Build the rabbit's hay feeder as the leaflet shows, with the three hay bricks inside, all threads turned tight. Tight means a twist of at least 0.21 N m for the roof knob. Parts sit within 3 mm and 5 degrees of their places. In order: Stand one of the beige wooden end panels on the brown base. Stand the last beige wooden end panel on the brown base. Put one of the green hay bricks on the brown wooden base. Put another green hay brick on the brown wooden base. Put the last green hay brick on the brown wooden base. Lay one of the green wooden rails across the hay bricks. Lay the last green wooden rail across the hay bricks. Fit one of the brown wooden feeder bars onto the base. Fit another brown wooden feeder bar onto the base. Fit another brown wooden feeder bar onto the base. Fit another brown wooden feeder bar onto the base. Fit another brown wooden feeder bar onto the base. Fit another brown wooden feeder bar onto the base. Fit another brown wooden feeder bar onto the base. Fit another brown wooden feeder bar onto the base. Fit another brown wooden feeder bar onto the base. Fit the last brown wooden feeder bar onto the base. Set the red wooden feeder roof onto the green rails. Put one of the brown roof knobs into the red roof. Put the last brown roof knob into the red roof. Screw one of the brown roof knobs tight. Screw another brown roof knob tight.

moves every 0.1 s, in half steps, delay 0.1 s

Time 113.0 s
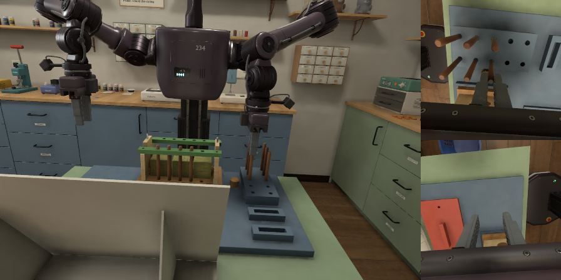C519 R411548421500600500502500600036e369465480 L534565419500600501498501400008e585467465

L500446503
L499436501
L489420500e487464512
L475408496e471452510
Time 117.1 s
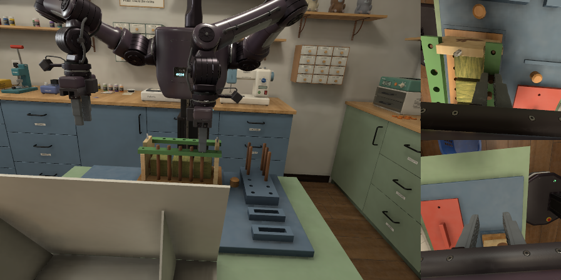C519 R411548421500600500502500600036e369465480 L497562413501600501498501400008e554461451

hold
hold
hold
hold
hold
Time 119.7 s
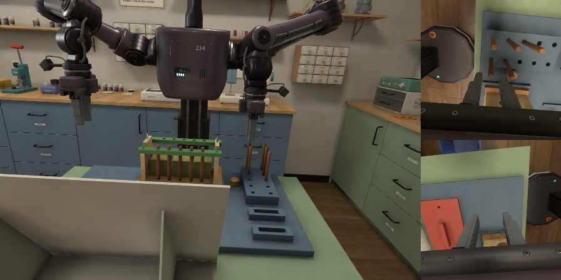C519 R411548421500600500502500600036e369465480 L535560437500600501498501400025e592464475

L499524501
L501520501e500516489
L500512503e503514492
L500502503
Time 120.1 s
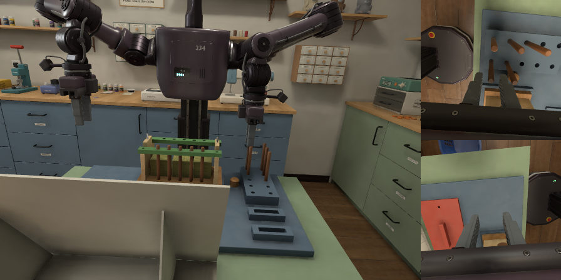C519 R411548421500600500502500600036e369465480 L534565437500600501498501400025e592467473

hold
L500498503500500500474
hold
hold
hold
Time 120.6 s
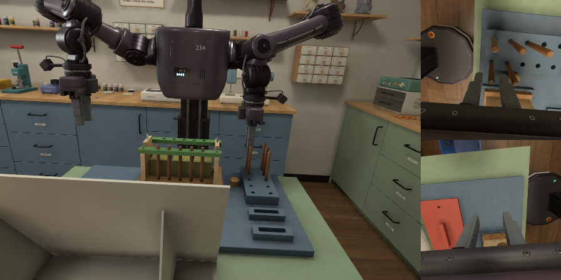C519 R411548421500600500502500600036e369465480 L534566437500600501498501400025e593468473

hold
hold
L501496501
L501480501
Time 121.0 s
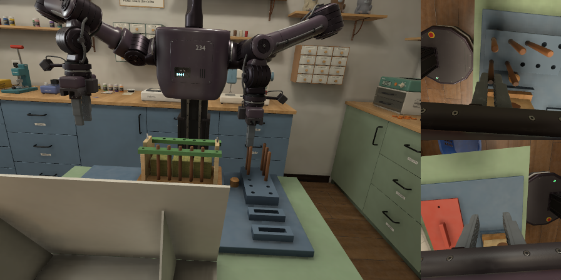C519 R411548421500600500502500600036e369465480 L534565437500600501498501400008e593468473

L500462503
L500450503
L497442503
L487428501
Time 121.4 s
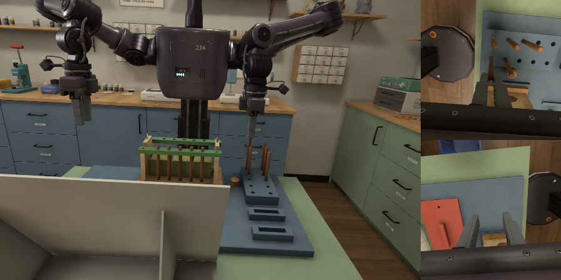C519 R411548421500600500502500600036e369465480 L534557437500600501498501400008e593466476

L474418502e478460506
L453418502e459440502
L436424501e443434498
L422434501e437446485
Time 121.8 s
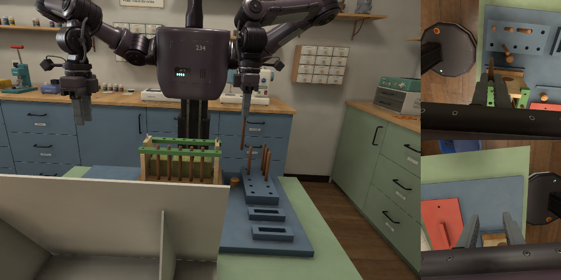C519 R412548421500600500502500600036e369465480 L527539437500600501498501400008e589457478

L414446500e433458477
L408456500e423454484
L407464499e420458484
L404472501e422474477
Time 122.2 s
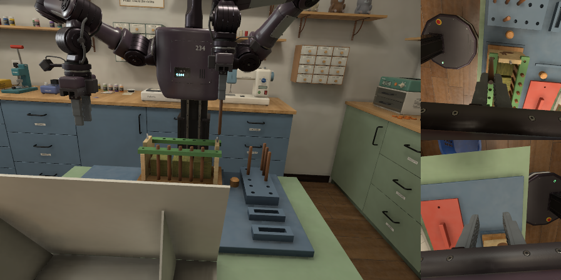C519 R411548420500600500502500600036e369465480 L507528436501600501498501400008e573445475

L401478501e421484472
L402484500e418490472
L402488500e416494477
L405494500
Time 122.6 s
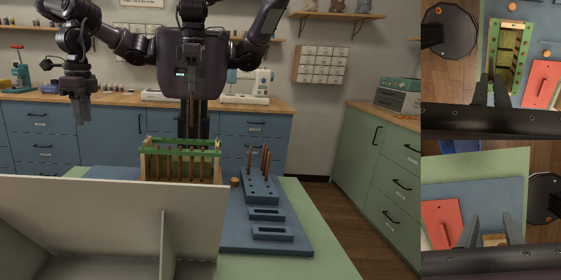C519 R411548421500600500502500600036e369465480 L484523436501600501498501400008e555440470

L415498502
L436504501
L460508501
L484504501
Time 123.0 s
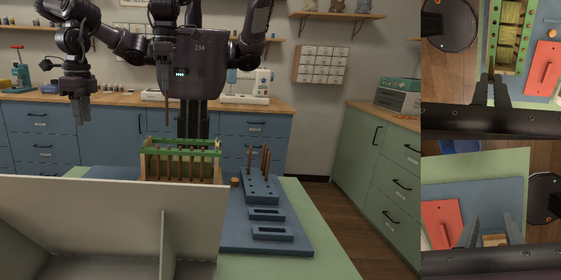C519 R411548421500600500502500600036e369465480 L467524436501600501498501400008e538441466

hold
L503498503
hold
L501502501
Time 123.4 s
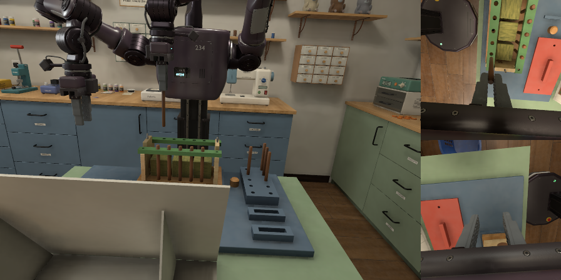C519 R411548421500600500502500600036e369465480 L466524436500600501498501400008e536441466

L503520503
L504536502
L504538502
L503532503
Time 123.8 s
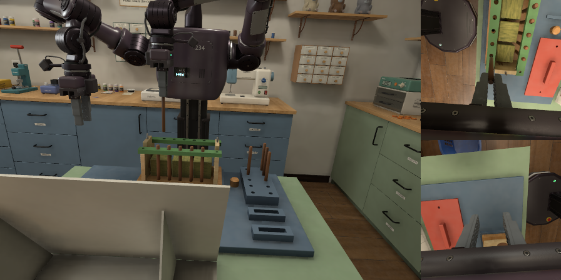C519 R411548421500600500502500600036e369465480 L466530435500600501498501400008e536443464

L503524503e493508493
L503522503
L501528504
L503538503
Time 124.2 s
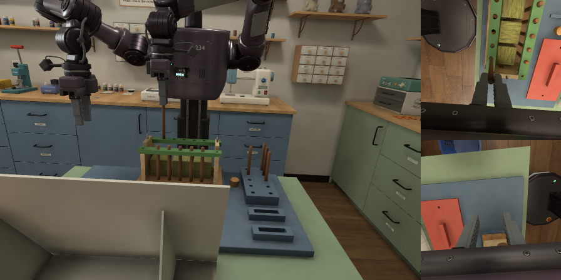C519 R411548421500600500502500600036e369465480 L466536436500600501498501400008e536445461

L503554500
L501566501
L500568503
L503564503e485528481
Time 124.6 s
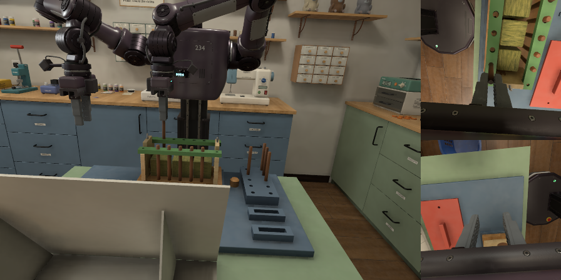C519 R411548420500600500502500600036e369465480 L466549435500600501498501400008e534451457

L503550503
L503536503
L503528503
L503524503
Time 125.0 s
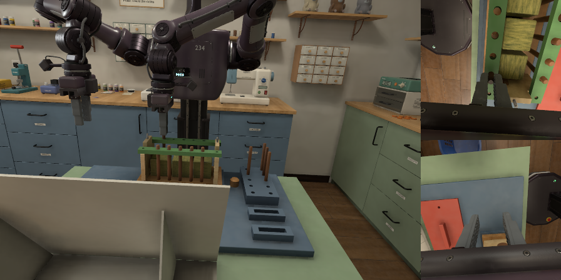C519 R411548421500600500502500600036e369465480 L466559436500600501498501400008e532456453

L501512501
L501502501
hold
hold
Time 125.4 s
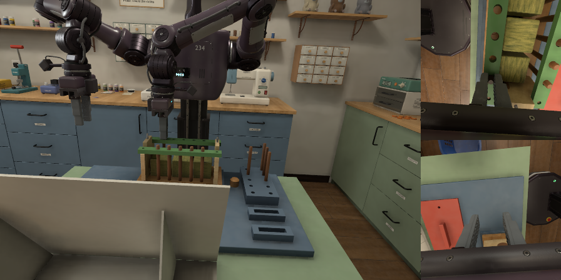C519 R411548421500600500502500600036e369465480 L466562435500600501498501400008e532458452

L503498503500502500513
hold
L501498501500500500500
hold
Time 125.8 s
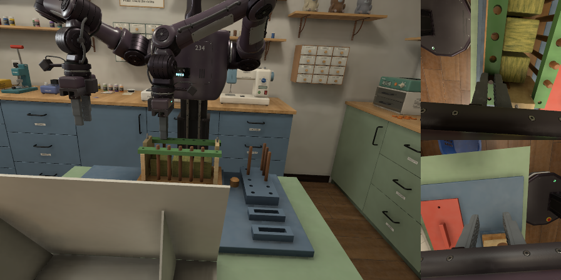C519 R411548421500600500502500600036e369465480 L466562436500600501497501400008e532458452

hold
hold
L504488502500500500504
L507468502
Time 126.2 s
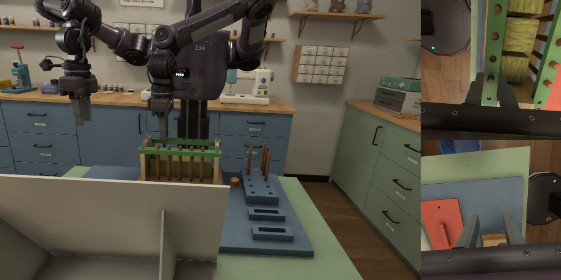C519 R411548421500600500502500600036e369465480 L466562436501600501497501400025e532458452

L530460503
L565470503
L592482503e577480516
L602490502e584484521
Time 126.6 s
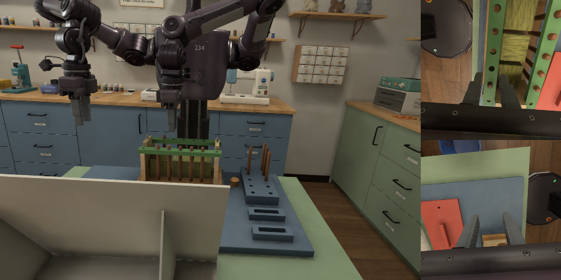C519 R411548421500600500502500600036e369465480 L475555436500600501497501400025e540454454

L603496503e583492522
L602500504e582498525
L600502503e581502529
L600502503e578504535
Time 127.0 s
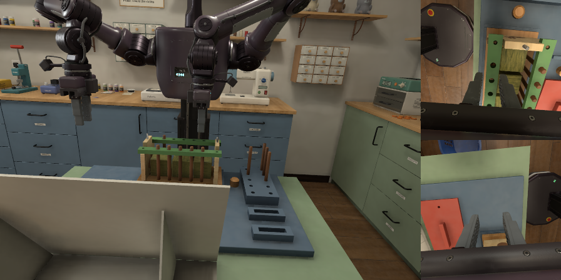C519 R411548421500600500502500600036e369465480 L498554436500600501498501400025e559452460

L600504503
L602506502e585530533
L603508503e591548534
L603510503499500499500e587552539
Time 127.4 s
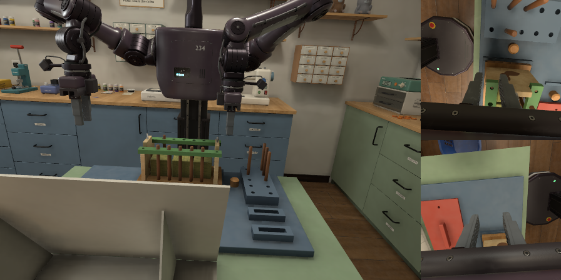C519 R411548421500600500502500600036e369465480 L520556436500600501497501400025e578455468

L599510502e569538545
L592512503
L576512503
L554512502
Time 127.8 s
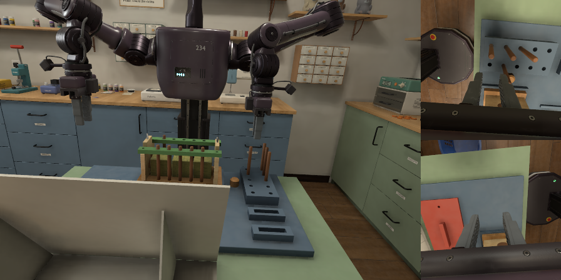C519 R412548421500600500502500600036e369465480 L541558436500600500497500400025e595465479

L528510501
L511504500
hold
hold
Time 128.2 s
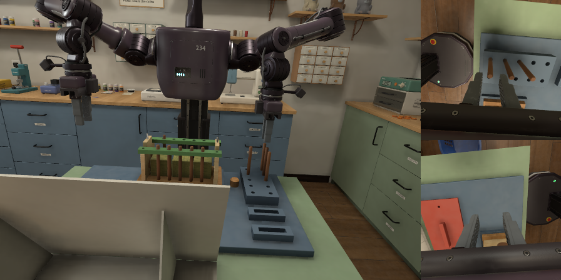C519 R411548421500600500502500600036e369465480 L547560436500600500497500400025e600469483

hold
hold
hold
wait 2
L498510504
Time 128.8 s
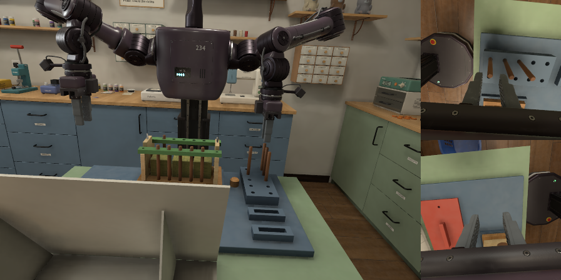C519 R411548421500600500502500600036e369465480 L547560436500600500497500400025e599468483

L497522506
L498524504
L500520503
hold
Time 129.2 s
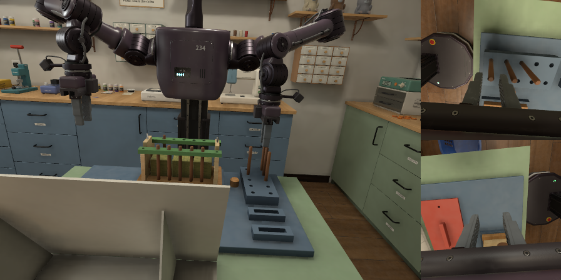C519 R411548421500600500502500600036e369465480 L547565437500600500497501400025e599470482

L500502503
hold
L500498503500498503474
L501498501
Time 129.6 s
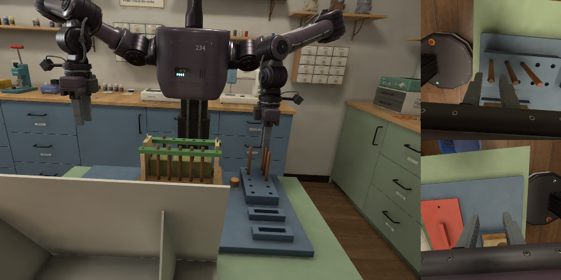C519 R411548421500600500502500600036e369465480 L546566437500600500498500400025e599470481

L501500501500500500500
hold
hold
L500498503
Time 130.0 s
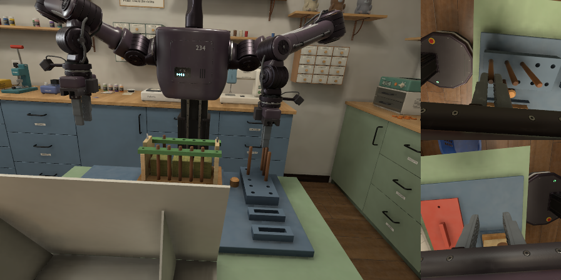C519 R411548421500600500502500600036e369465480 L547566437500600500498500400008e600471482

L500488503
L500470503
L501454501
L500444503
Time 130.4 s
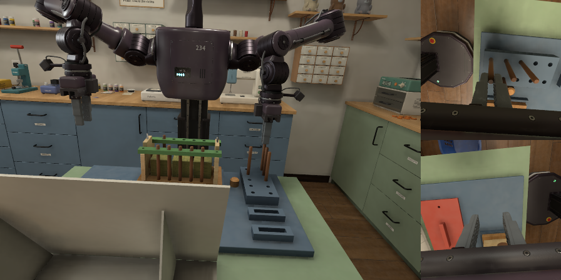C519 R411548421500600500502500600036e369465480 L547561437500600500498500400008e600470483

L489436502
L473424500
L452422501
L429430503e447436478
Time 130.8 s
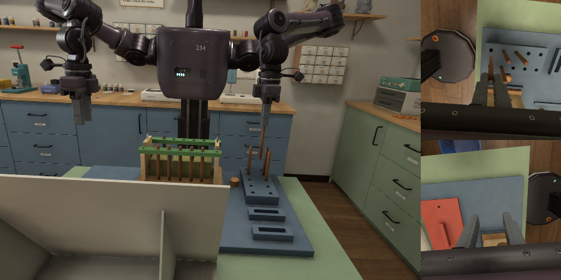C519 R412548421500600500502500600036e369465480 L543546437500600500498500400008e599465485

L415442502e435428476
L408450500e432442470
L405458500e432458464
L404464501e429468462
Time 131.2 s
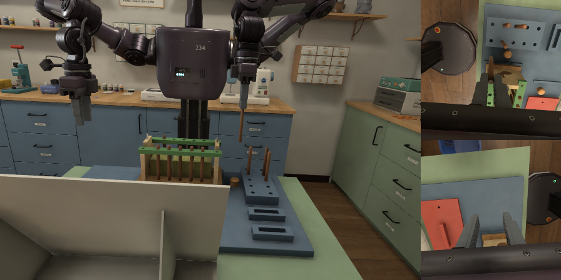C519 R411548421500600500502500600036e369465480 L523534436500600500498500400008e586452480

L402470500e428472463
L402472500e424476464
L401474501e421480467
L401478501e416486471
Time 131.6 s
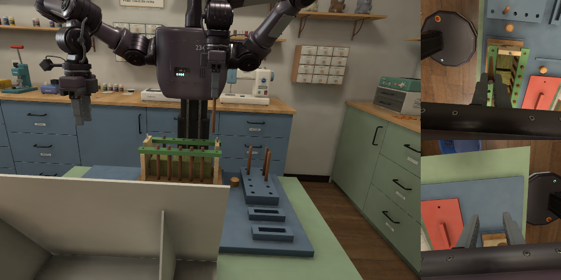C519 R411548421500600500502500600036e369465480 L501527436500600500498500400008e570445472

L402482500e415490475
L407488502e415494478
L422494501
L446500500
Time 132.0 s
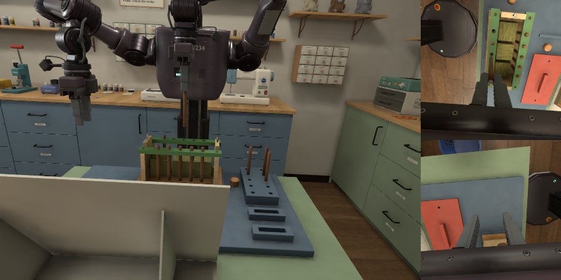C519 R411548421500600500502500600036e369465480 L479524436500600500498500400008e551442467

L472502502
hold
hold
hold
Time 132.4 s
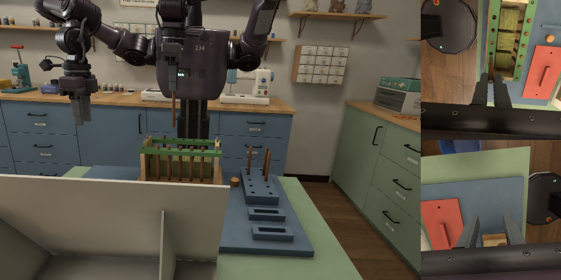C519 R411548421500600500502500600036e369465480 L474524435500600500498500400008e544442465

hold
L500500503
L501502501
L501518501
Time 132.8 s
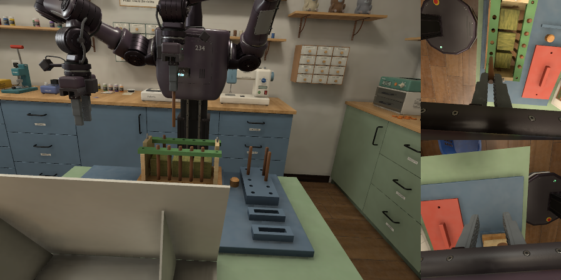C519 R411548421500600500502500600036e369465480 L473524435500600500498500400008e544442465

L503536503
L503540503
L503532500
L501524501
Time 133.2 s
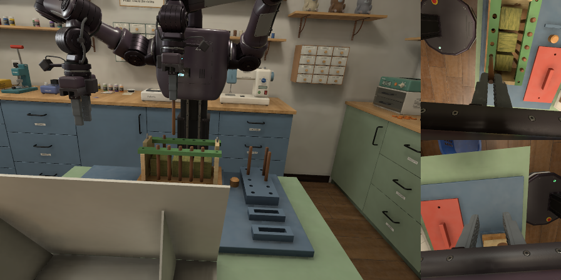C519 R411548421500600500502500600036e369465480 L473532435500600500498500400008e544445462

L501522504
L503528503
L504538502e492512488
L503554503
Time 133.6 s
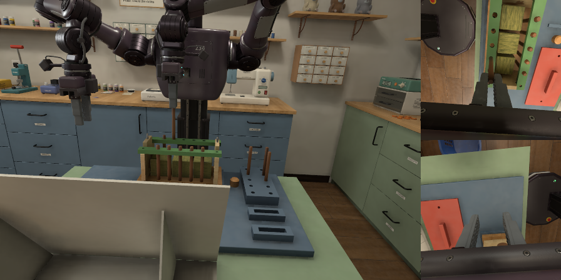C519 R411548421500600500502500600036e369465480 L473538435500600500498500400008e543448459

L501566501
L501568501
L503564503
L503550503
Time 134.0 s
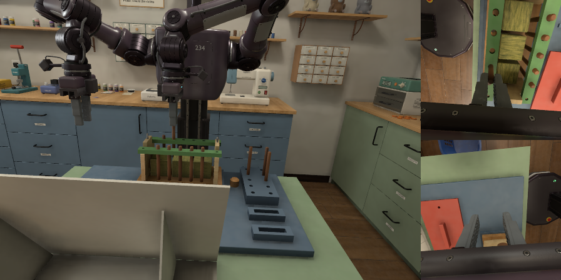C519 R411548420500600500502500600036e369465480 L473552435500600500498500400008e542454455

L503534503
L503528503
L503524503
L501514501e490504498
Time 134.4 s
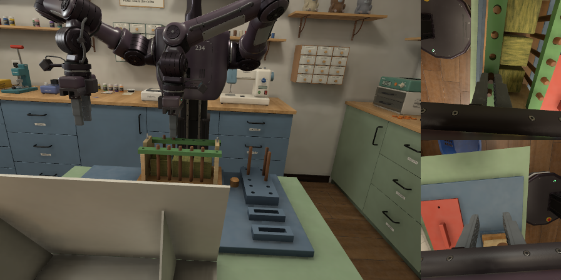C519 R411548421500600500502500600036e369465480 L473561435500600500498500400008e540459451

hold
hold
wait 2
L503498503
hold
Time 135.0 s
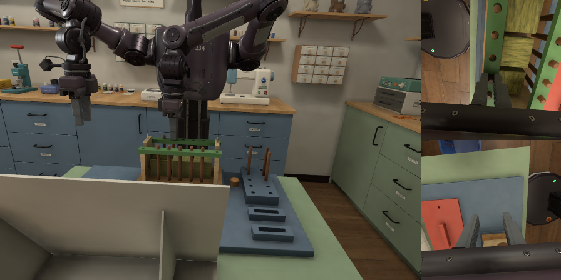C519 R411548421500600500502500600036e369465480 L473562435500600500498500400008e540459451

hold
L504498502500500500513
hold
L503500503
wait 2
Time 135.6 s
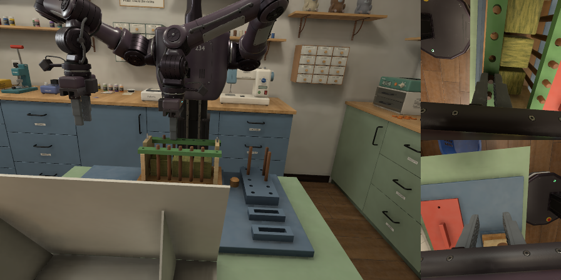C519 R411548421500600500502500600036e369465480 L474562435500600500498500400008e540459451

hold
L501494501500500500504
L506474500
L517456501
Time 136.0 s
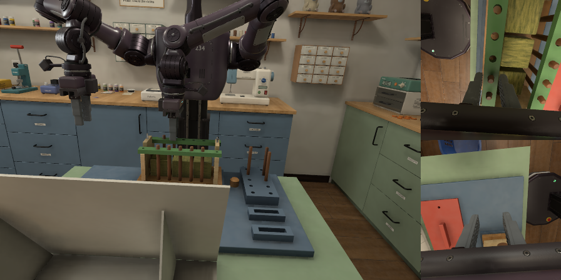C519 R411548421500600500502500600036e369465480 L474562435500600500498500400025e540459451

L551456497
L587464491
L605474488e585482531
L610482486
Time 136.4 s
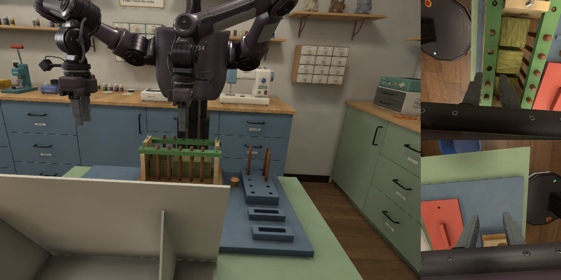C519 R411548421500600500502500600036e369465480 L484553434500600500498500400025e551454455

L608490488
L608496488
L608502488e571506538
L607510489e565512538
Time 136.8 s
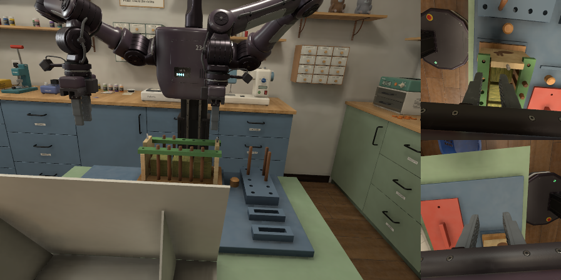C519 R411548421500600500502500600036e369465480 L508550431499600500498500400025e571454464

L601522489e567536526
L591532490e557544518
L563536494e534534507
L531534499e514528495
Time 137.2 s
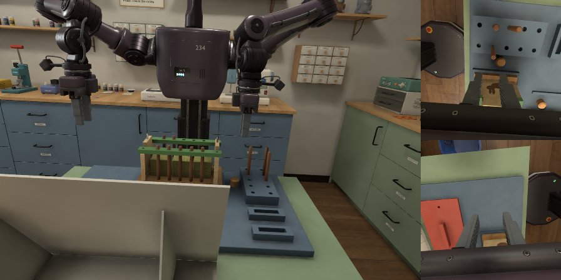C519 R411548421500600500502500600036e369465480 L530555428499600501498501400025e586460471

L508520500e505518490
hold
hold
L500498503
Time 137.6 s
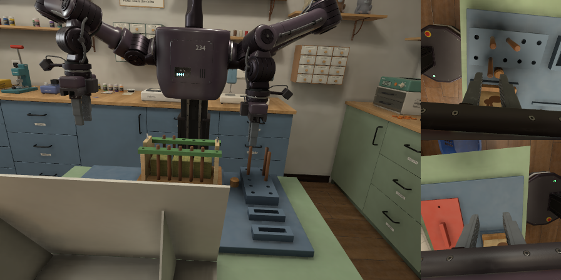C519 R411548420500600500502500600036e369465480 L534560427500600501498501400025e589464471

hold
hold
hold
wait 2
L498512504
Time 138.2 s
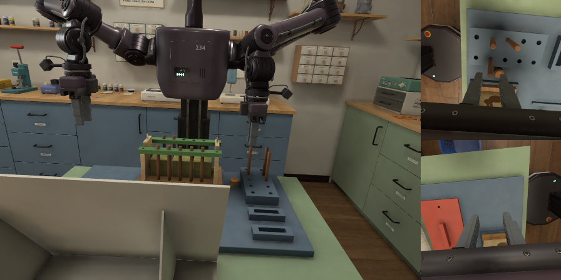C519 R411548421500600500502500600036e369465480 L534560427500600501498501400025e589464471

L498522504
L500524503
L501520501e500516489
L501512504e500514492
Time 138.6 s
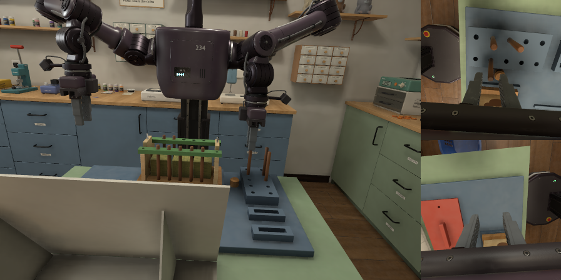C519 R411548421500600500502500600036e369465480 L534565427500600501498501400025e588465470

hold
hold
L501498501499500499474
hold
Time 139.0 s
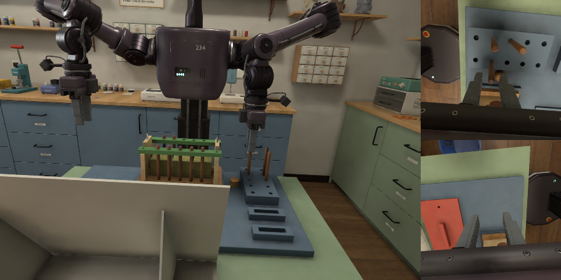C519 R411548421500600500502500600036e369465480 L534566428500600500498500400025e589467469

hold
hold
hold
hold
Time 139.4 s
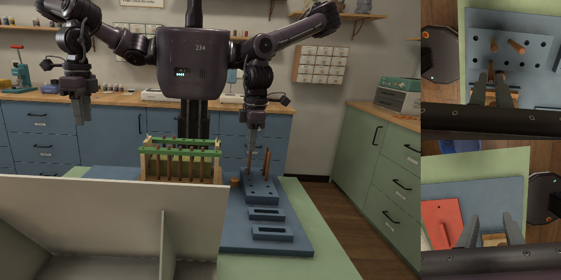C519 R411548421500600500502500600036e369465480 L534566428501600500498500400009e589467469

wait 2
L500496503
L500480503
L500462503
L500450503
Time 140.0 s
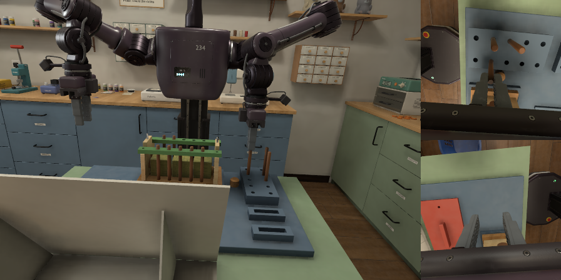C519 R411548421500600500502500600036e369465480 L534564428501600500498500400008e589466469

L499444501
L491430502
L483416505e485464514
L466412507e468446513
